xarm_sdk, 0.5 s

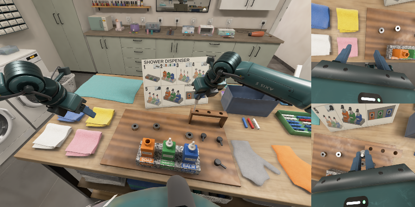R 591 -112 224, 42 16 -89, 36 -93 1, 13. L 407 324 238, 40 -7 -91, -17 -98 0, 68. Base. Camera 113 12 580, 74 11 -66, 14 -99 0
right.set_servo_cartesian([591.3, -111.7, 223.7, 179.7, -26.7, 21.5])
right.set_gripper_position(97)
left.set_servo_cartesian([407.4, 324.4, 238.4, 179.9, -24.1, -9.9])
left.set_gripper_position(524)
base.move(0.0, 0.0, 0.0)

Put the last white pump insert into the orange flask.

right.set_servo_cartesian([482.5, -10.3, 248.2, 179.7, -26.8, 21.5])
right.set_gripper_position(0)
left.set_servo_cartesian([407.1, 324.5, 238.5, 179.9, -24.1, -9.9])
